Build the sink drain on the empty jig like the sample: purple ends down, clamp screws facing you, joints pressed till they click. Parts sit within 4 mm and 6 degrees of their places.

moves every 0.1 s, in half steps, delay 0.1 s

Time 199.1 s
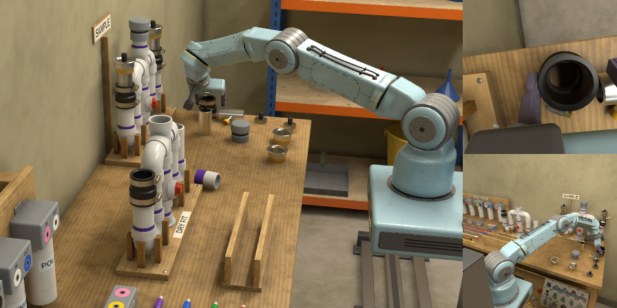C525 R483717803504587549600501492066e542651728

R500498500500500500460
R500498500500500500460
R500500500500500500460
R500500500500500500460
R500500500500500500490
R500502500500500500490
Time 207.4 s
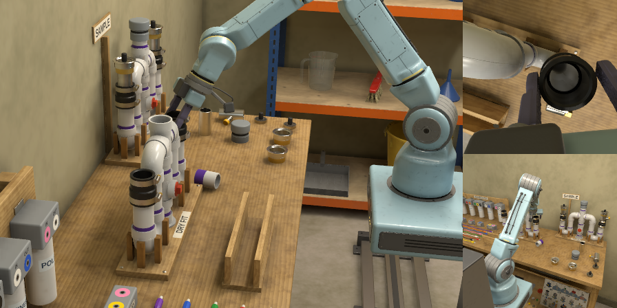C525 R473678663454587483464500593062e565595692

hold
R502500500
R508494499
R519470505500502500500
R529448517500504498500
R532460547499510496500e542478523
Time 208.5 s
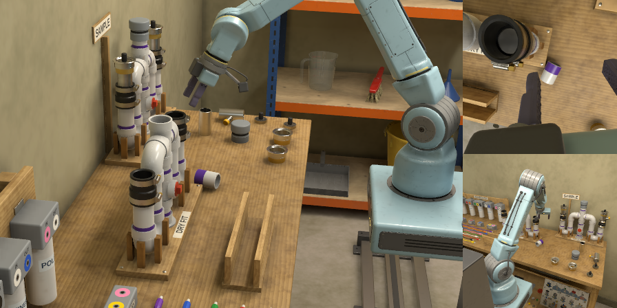C525 R482674686457590489480502598062e576591702

R511534602501522494500
R511534602499522494500
R511536600499524494500
R509536600501524494500
R509536600503522493500
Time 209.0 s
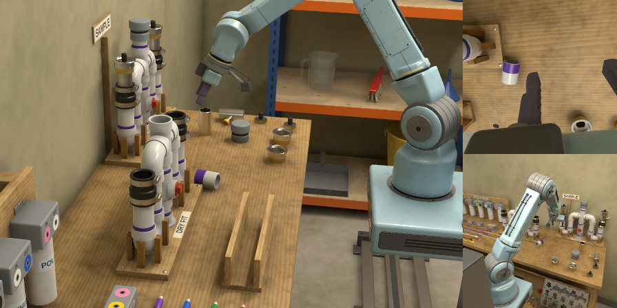C525 R486683714461592498502503600062e575595711

R511536600501522496500
R510538598501522496500
R509540600501522496500
R506542598501520496500
R506542594502520498500
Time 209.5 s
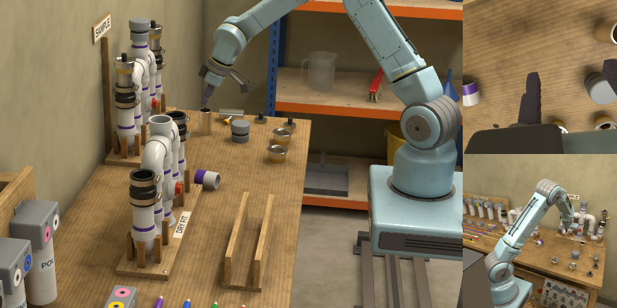C525 R488694741466594506523502597062e571603720

R504542583502516498500
R501538565502510500500
R497532543502506500500
R498524525
R498514511
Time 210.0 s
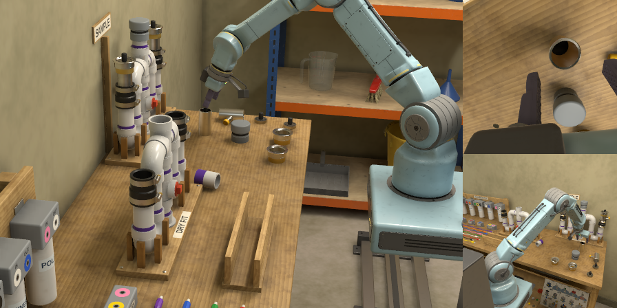C525 R489704759468594511533500594062e567611728

hold
hold
R500500498
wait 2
R496514501500500500492
R492528503
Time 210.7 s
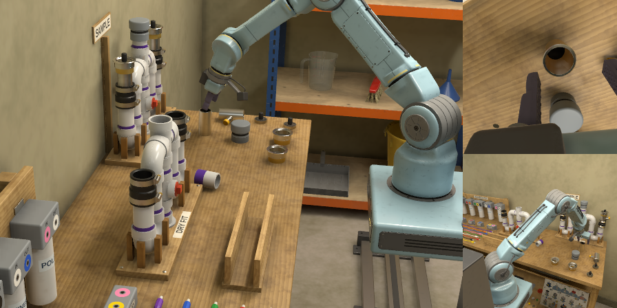C525 R488705760468594512533500594062e566612728

R488540504
R487540504
R491532508
R495518509
R501504506500500500500
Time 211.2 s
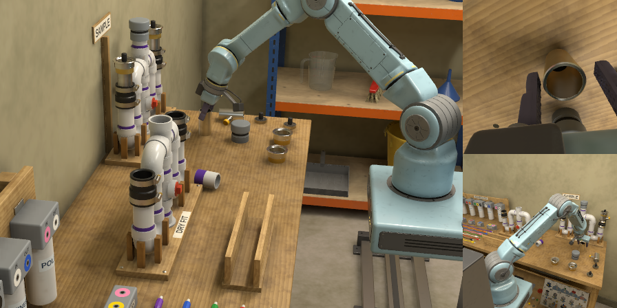C525 R486714762468594511533500594054e562618730

R500500502
hold
hold
R500500500500500500468
hold
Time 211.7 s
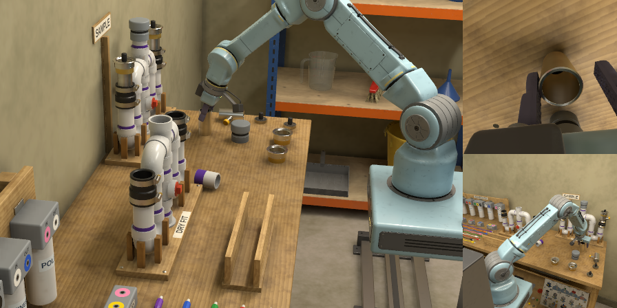C525 R486714762468594511533500594054e562619731

hold
hold
hold
hold
R500494500
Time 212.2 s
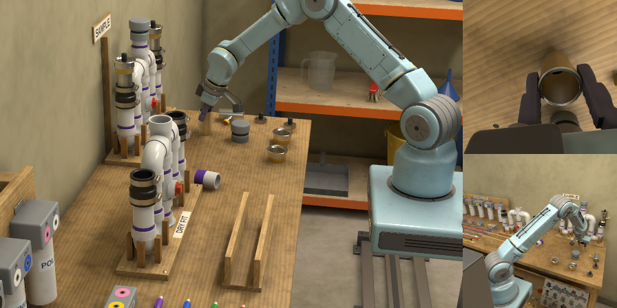C525 R486714762468594511533500594037e562619731

R500466500
R502434498e525468494
R515416483
R533420466500498500500
R551440443500496500500
